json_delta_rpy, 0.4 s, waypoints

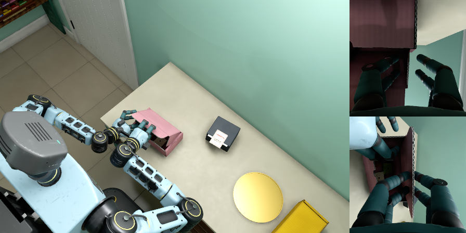R 430 11 182, 81 22 -54, 56 0 83, 0, tips 18 -1 128, 19 12 129, -19 11 130, -19 -2 129. L 452 114 108, 93 0 -37, -1 100 -1, 34, tips 19 25 131, 19 -25 131, -19 -25 131, -19 25 131. Base. Camera 111 -406 1270, 35 30 -89, 66 -75 1

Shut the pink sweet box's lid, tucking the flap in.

{"right": {"position": {"x": -0.6, "y": -0.7, "z": 0.4}, "rotation": {"roll": -0.1, "pitch": -0.1, "yaw": -0.1}, "thumb": {"thumb_x": 0.0, "thumb_y": 9.3, "thumb_z": -4.8}, "index": {"index_x": 0.0, "index_y": -19.3, "index_z": -9.1}, "middle": {"middle_x": 0.0, "middle_y": -20.3, "middle_z": -10.1}, "ring": {"ring_x": 0.0, "ring_y": 19.6, "ring_z": -11.8}}, "left": {"position": {"x": -34.0, "y": 23.3, "z": 20.0}, "rotation": {"roll": -1.4, "pitch": 6.8, "yaw": 0.1}, "grip": 0.31, "thumb": {"thumb_x": 0.0, "thumb_y": 0.0, "thumb_z": 0.1}, "index": {"index_x": 0.0, "index_y": -0.6, "index_z": 0.0}, "middle": {"middle_x": 0.0, "middle_y": -1.0, "middle_z": -0.2}, "ring": {"ring_x": 0.0, "ring_y": 0.2, "ring_z": 0.0}}, "base": {"forward": 0.1, "left": -0.1, "turn_left": 0.0}}
